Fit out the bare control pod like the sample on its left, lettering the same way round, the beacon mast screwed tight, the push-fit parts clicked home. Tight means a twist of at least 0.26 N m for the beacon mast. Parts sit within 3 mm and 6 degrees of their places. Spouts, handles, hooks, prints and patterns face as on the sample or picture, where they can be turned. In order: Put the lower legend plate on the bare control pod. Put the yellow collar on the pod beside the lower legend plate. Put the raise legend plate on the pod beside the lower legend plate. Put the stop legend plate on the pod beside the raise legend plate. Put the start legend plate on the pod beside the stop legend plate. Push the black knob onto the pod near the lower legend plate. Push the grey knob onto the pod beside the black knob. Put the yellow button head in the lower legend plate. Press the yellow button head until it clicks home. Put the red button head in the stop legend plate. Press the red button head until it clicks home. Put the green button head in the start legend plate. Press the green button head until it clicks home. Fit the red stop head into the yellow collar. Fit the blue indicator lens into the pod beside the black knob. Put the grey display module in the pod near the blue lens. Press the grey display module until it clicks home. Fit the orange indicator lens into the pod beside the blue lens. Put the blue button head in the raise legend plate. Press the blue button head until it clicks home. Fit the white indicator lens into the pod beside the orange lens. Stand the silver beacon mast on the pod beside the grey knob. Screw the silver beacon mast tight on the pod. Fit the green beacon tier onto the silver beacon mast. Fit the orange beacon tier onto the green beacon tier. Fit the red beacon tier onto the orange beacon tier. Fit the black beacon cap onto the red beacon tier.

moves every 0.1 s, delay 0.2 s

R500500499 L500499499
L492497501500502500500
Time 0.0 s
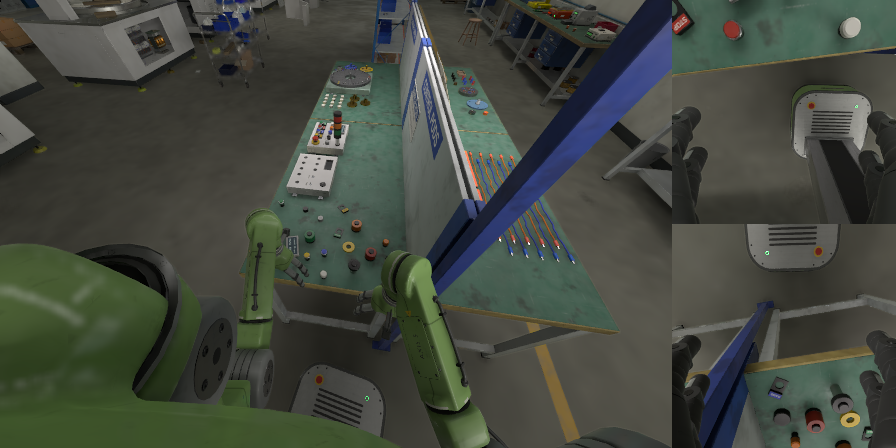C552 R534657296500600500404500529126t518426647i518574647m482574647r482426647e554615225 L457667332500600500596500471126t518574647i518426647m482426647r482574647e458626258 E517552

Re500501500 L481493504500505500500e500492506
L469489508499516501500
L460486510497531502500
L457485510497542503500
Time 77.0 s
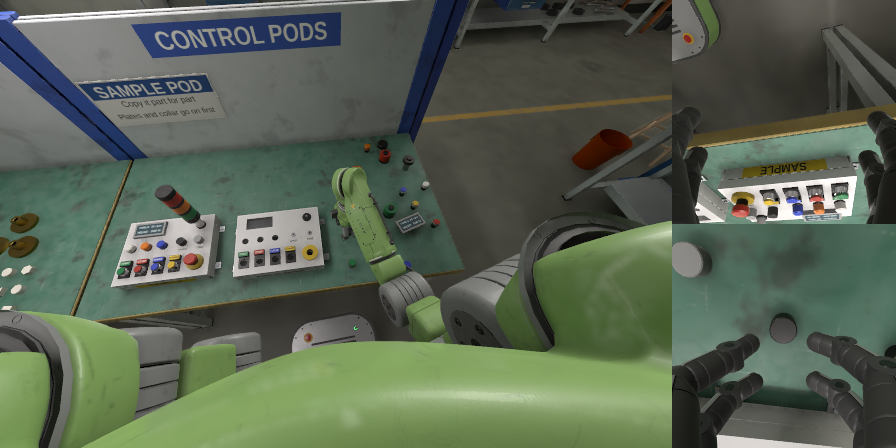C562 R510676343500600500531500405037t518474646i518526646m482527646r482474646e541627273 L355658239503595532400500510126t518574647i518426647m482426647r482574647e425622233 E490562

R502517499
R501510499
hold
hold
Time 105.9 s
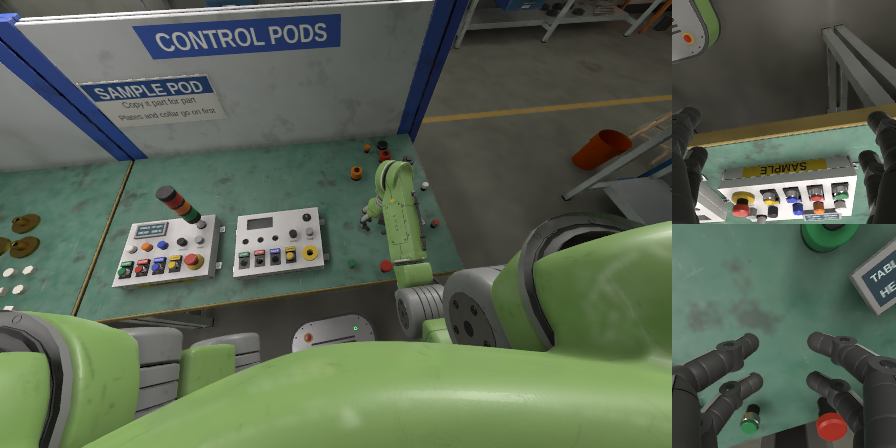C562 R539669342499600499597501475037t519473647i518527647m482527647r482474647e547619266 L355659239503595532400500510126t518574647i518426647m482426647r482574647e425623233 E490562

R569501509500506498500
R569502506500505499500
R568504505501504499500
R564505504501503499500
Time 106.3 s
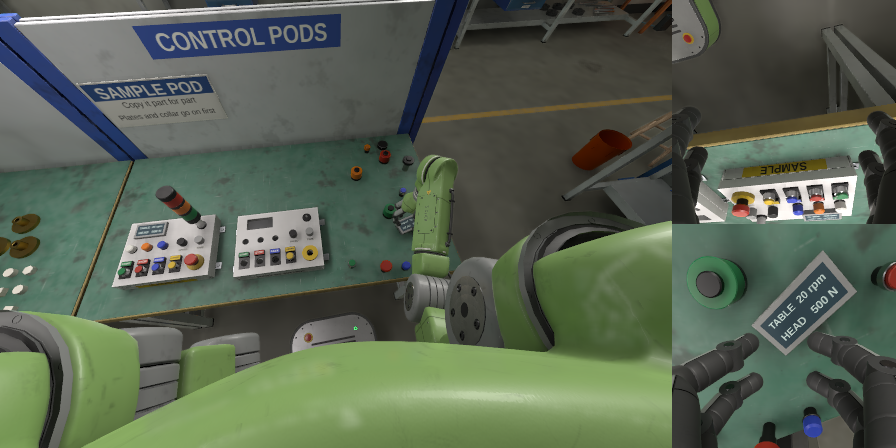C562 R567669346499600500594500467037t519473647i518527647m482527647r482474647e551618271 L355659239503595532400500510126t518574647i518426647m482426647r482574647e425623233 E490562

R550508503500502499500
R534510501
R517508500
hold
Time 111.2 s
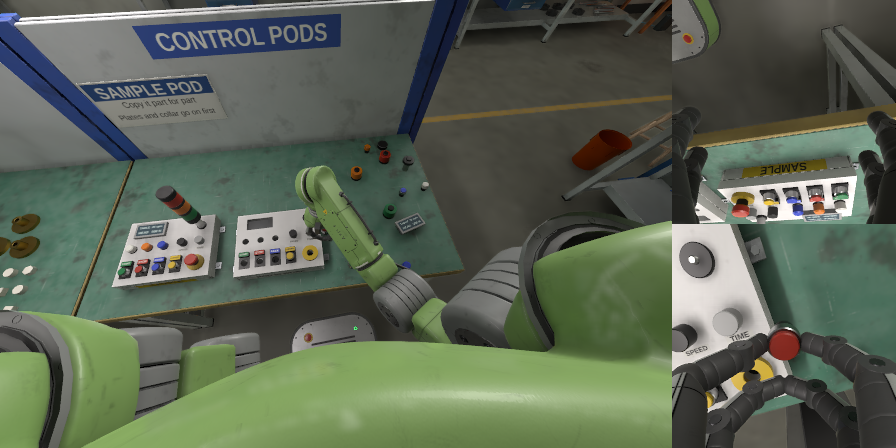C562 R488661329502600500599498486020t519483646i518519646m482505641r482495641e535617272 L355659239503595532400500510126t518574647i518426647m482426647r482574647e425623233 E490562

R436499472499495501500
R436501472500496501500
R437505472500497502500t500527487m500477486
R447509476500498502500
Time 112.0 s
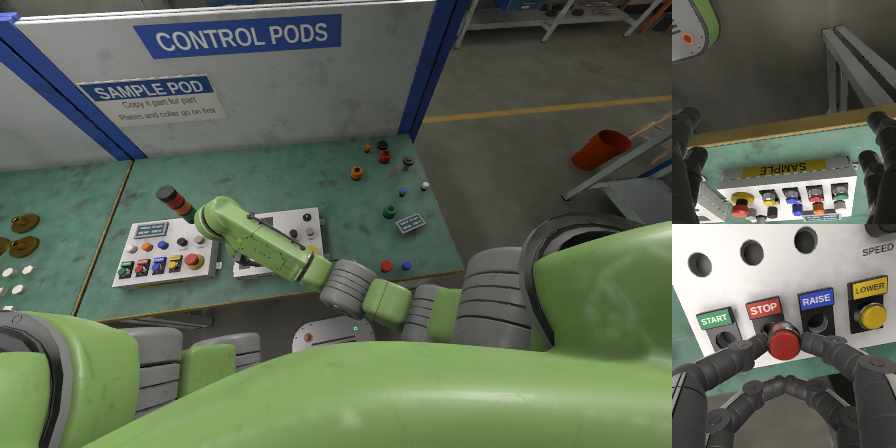C562 R440664308501600500600499497020t519482646i518519646m482505641r482495641e508615276 L355659239503595532400500510126t518574647i518426647m482426647r482574647e426623233 E490562

hold
hold
R501499500
R501500500r500523486
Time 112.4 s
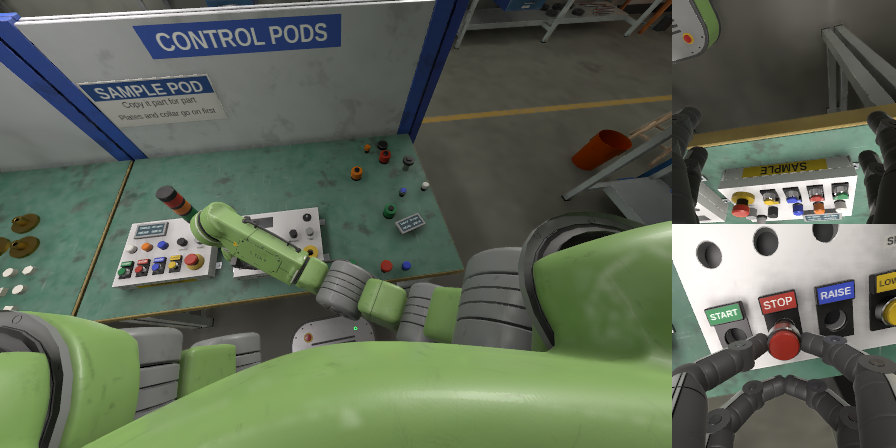C562 R437666307500600500600500497020t519482646i518519646m482505641r482495641e507616276 L355659239503595532400500510126t518574647i518426647m482426647r482574647e425623233 E490562

R502504499
R502508498
R502509498
R502507499
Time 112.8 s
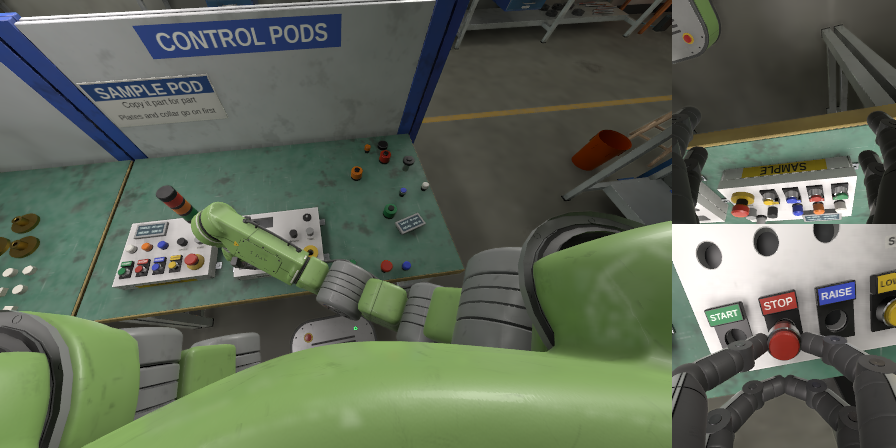C562 R437667307500600500600500497020t519482646i518519646m482505641r482495642e507616276 L355659239503595532400500510126t518574647i518426647m482426647r482574647e426623233 E490562

R501506499
R501507499
R501507499
R502508499
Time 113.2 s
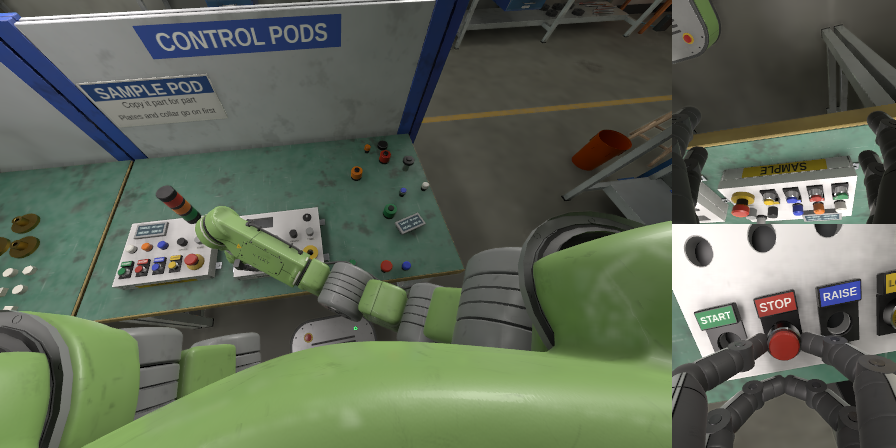C562 R438671307500600500600500497020t519482646i518519646m482505641r482495642e507618275 L355659239503595532400500510126t518574647i518426647m482426647r482574647e425623233 E490562

R502508500
hold
hold
hold
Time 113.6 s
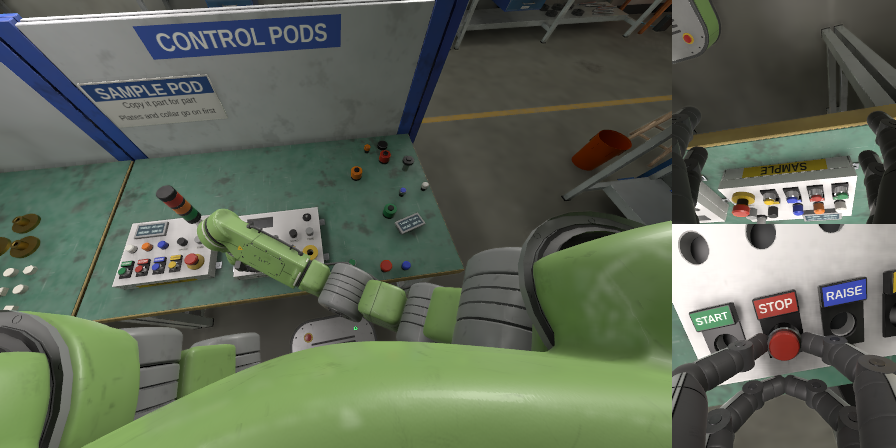C562 R437673307500600500600500497020t519483646i518519646m482505641r482495642e507618275 L355659239503595532400500510126t518574647i518426647m482426647r482574647e425623234 E490562

R501500500t500520491i500469485m500482490r500518490
R501498500t500507497i500489496m500494497r500506497
R501499500t500499500i500500501m500501500r500499500
Rt500499500i500501500
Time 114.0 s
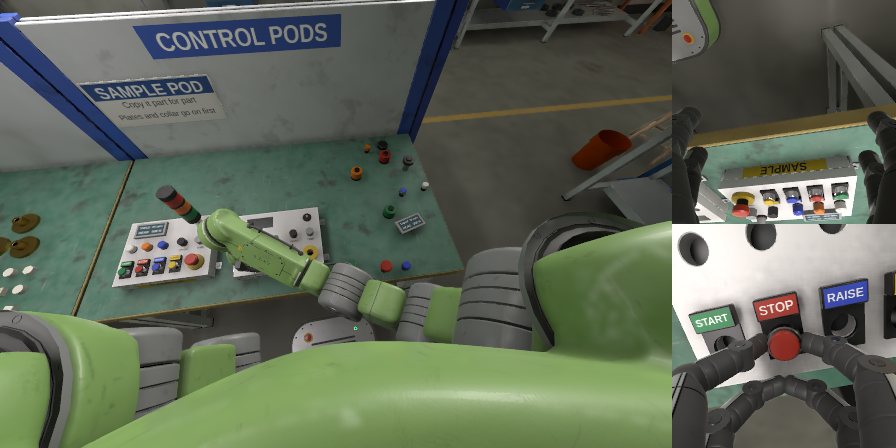C562 R437673307500600500600500497021t519482646i518519646m482505642r482495642e507618275 L355659239503595532400500510126t518574647i518426647m482426647r482574647e425623233 E490562

Rt500499500i500501500m500501500r500499500
R501498499t500498500i500501500m500502500r500498500
R501494499t500497500i500503500m500503500r500497500
R501489500i500503499
R502486500t500499500i500501499m500505501r500495501
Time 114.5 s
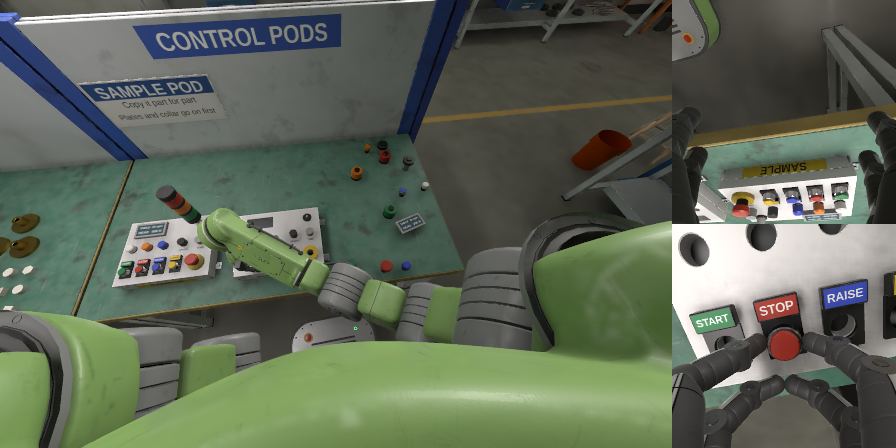C562 R437672307500600500600500496026t519479646i518522647m482508642r482492642e507618275 L355659239503595532400500510126t518574647i518426647m482426647r482574647e425623233 E490562

R502486499i500499500m500509503r500491503
R502490499m500510503r500490503
R501496499m500508503r500491503
R501499499m500505502
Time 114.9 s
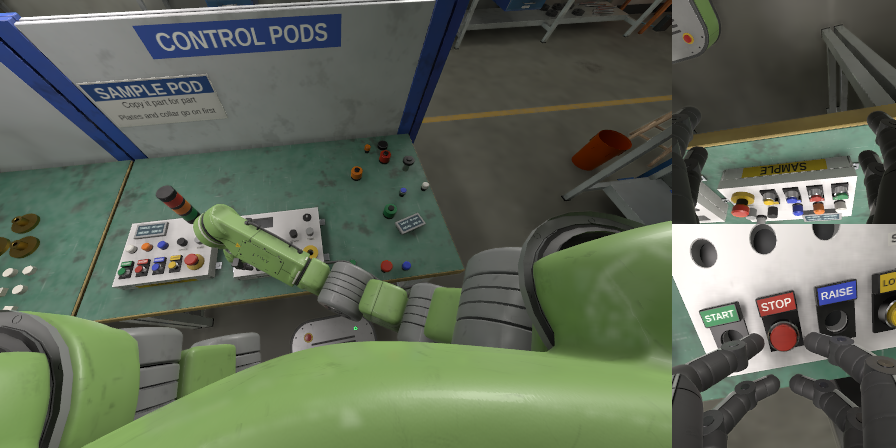C562 R438667307500600500600500497030t519477646i518524646m482513643r482487643e507617275 L355659239503595532400500510126t518574647i518426647m482426647r482574647e426623233 E490562

Rm500503501r500497501
hold
Rm500502500r500499500
Rr500499500
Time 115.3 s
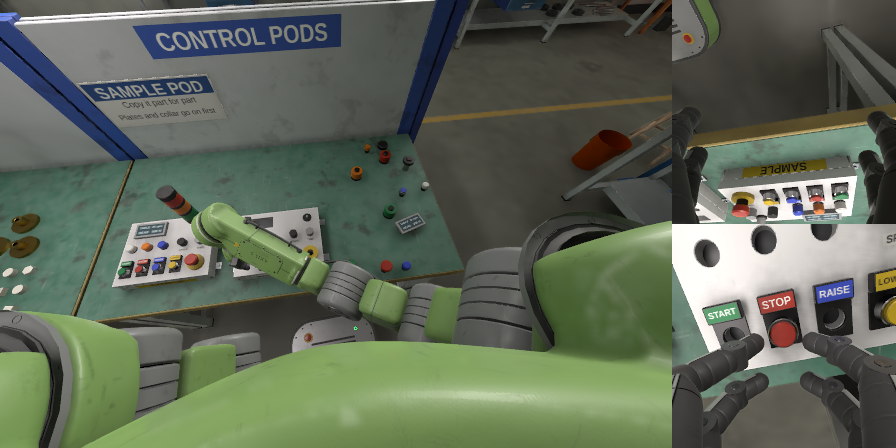C562 R438667307500600500600500497029t519477646i518523647m482522646r482478646e507616275 L355659239503595532400500510126t518574647i518426647m482426647r482574647e426623233 E490562

R502499499
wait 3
R501500499t500504500i500495500m500496500r500504500
R500501499500499500500
R500501499t500504500i500495500m500496500r500504500
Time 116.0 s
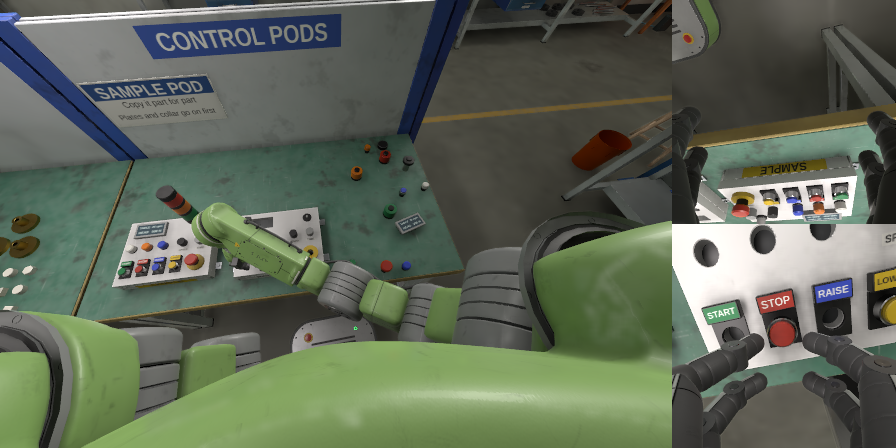C562 R438666307500600500600500497029t519478646i518523647m482523646r482477646e507616275 L355659239503595532400500510126t518574647i518426647m482426647r482574647e425623233 E490562

R501501499t500504500i500495500m500496500r500505500
Rt500504500i500495500m500496500
R501499500t500504500i500495500m500496500r500505500
Rt500504500i500495500m500496500r500505500
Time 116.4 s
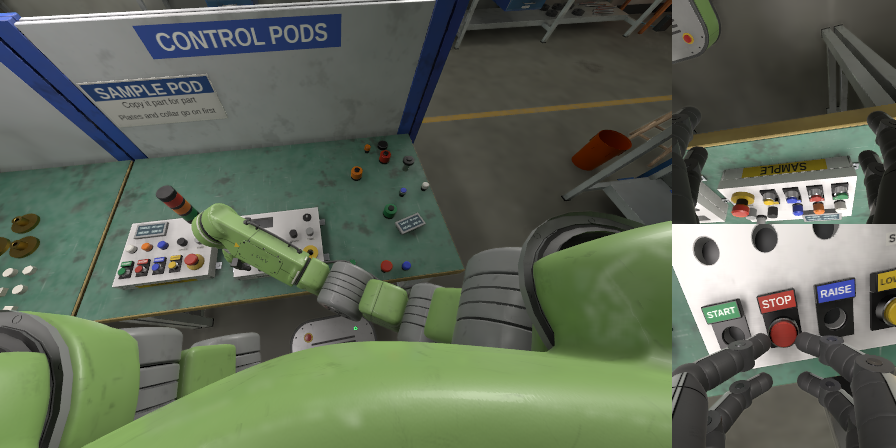C562 R438667307500600500600500497017t519483646i518516647m482518646r482483646e507616275 L355659239503595532400500510126t518574647i518426647m482426647r482574647e426623233 E490562

R501500500t500504500i500495500m500496500r500505500
R502507499t500504500i500494499m500495500r500505500
R502513499t500504500i500494499m500495500r500505500
R503516499499500499500t500504500i500495500m500495500r500505500
